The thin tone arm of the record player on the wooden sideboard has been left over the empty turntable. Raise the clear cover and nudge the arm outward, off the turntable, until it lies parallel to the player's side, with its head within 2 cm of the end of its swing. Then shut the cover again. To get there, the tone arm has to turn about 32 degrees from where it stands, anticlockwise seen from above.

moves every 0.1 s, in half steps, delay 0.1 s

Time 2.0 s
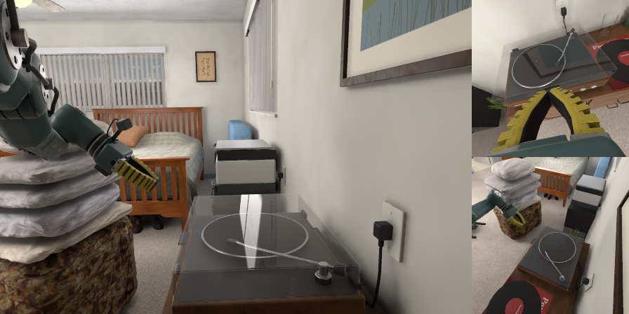C510 R446547421577564503503500400000e421492351

R499502501
Re505526490
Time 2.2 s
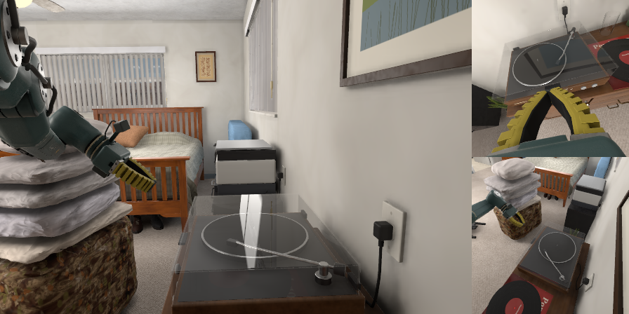C510 R446547421577564503504500400000e421492351

hold
Re503518492
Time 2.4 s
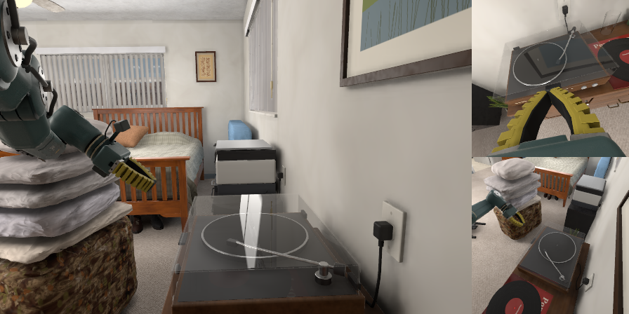C510 R446547421577564503504500400000e421494350

hold
hold
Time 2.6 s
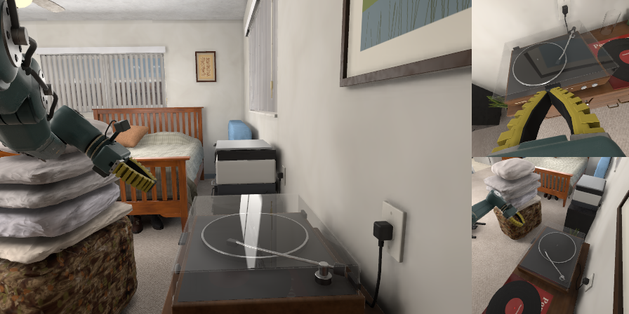C510 R446547421577564503504500400000e421495350

hold
R500504500e500510497
R500518500e502524496
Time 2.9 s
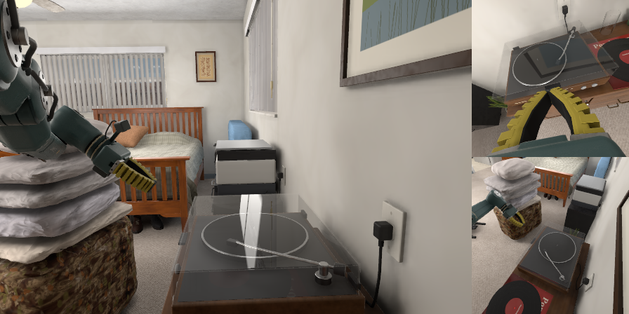C510 R446547421576564503504500400000e421495350

R500534500e501538499
R500546500e500548500
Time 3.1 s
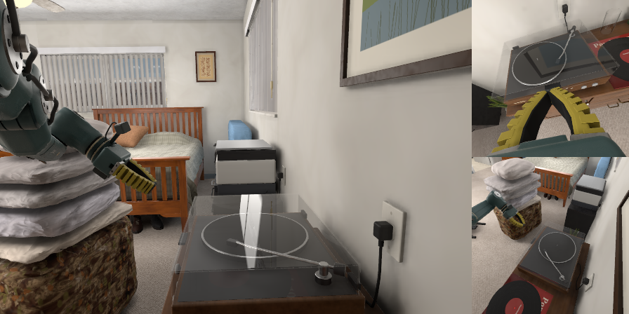C510 R446550421576564503504500400000e421500350

R500554500e500550500
R500554500e500548500
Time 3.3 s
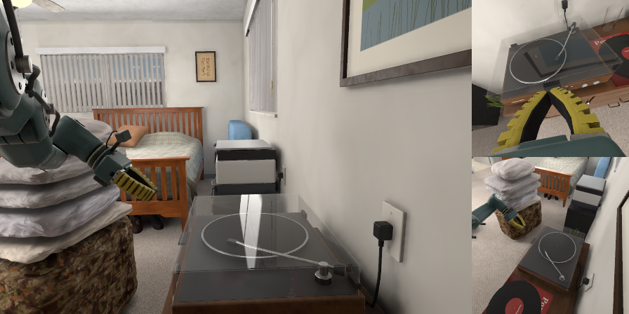C510 R446556421577564503504500400000e421505350

R500550500e500546500
R500540500e501544499
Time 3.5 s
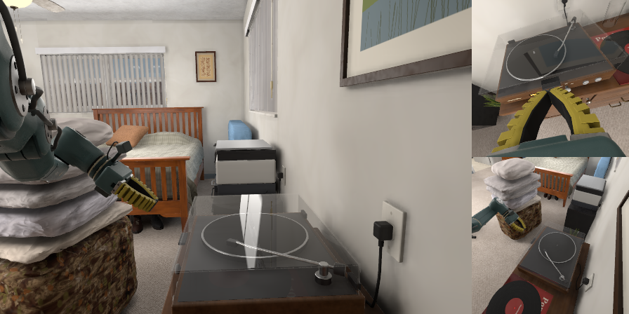C510 R446562421577564503504500400000e421510350

R500526500e500536497
hold
